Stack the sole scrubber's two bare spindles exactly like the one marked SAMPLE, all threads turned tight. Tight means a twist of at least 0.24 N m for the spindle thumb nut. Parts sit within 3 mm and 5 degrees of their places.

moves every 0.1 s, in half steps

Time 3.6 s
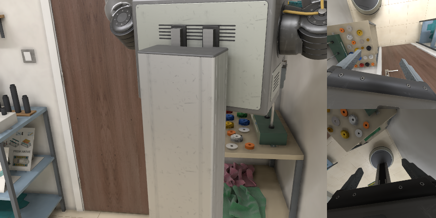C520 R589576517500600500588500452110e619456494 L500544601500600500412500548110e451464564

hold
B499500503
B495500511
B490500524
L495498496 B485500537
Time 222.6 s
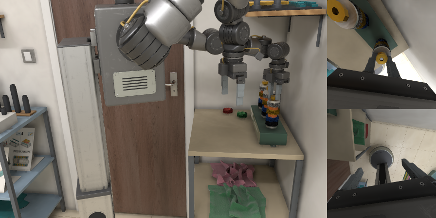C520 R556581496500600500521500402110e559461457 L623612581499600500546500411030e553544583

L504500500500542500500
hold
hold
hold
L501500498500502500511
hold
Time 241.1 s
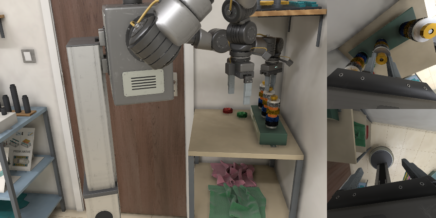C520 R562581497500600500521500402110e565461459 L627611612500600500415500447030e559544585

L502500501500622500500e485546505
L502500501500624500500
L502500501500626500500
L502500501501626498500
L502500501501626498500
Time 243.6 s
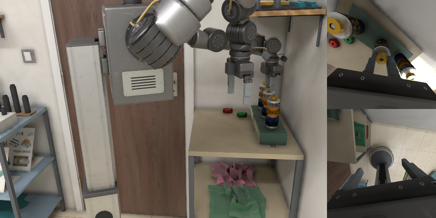C520 R561580497500600500521500402110e565460459 L627611612500600500518500402029e555544598

L502500501500534500500
hold
hold
L503500499500498500513
hold
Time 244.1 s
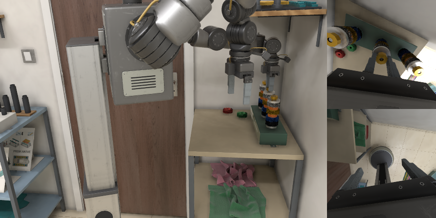C520 R561581497500600500521500402110e565461459 L627611612500600500503500400033e555543598

L502500501
hold
L499498502502492501500
L500498500500454500500
L500500500500412500500
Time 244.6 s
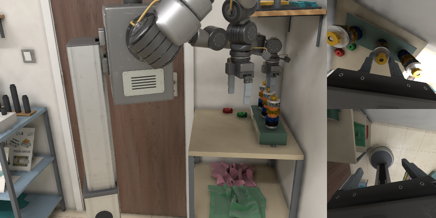C520 R562581497500600500521500402110e565461459 L628611612500600500506500400042e555543598

L500502500500384500500e491538495
L500502500500376500500
L499500497500376500500
L499498497500378500500
L499500497502376501500
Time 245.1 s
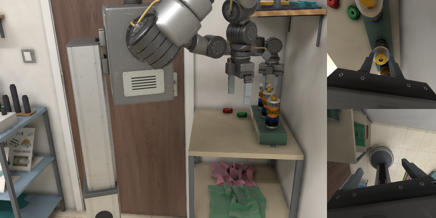C520 R562581497500600500521500402110e565461459 L628611612500600500590500456042e553553595

L500500500502376501500
L500500500502378501500
L500500500500378500500
L500498500501376498500
L500500500501378498500
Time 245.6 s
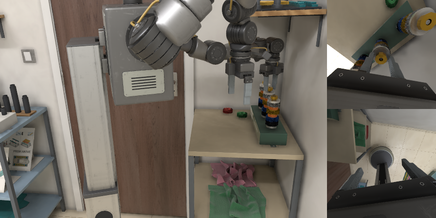C520 R562581497500600500521500402110e565461459 L628611612500600500584500554042e553558591

L498500499500378500500
L500500500500378500500
L500498500500378500500e517470483
L500500500502378501500
L500498500500376500500
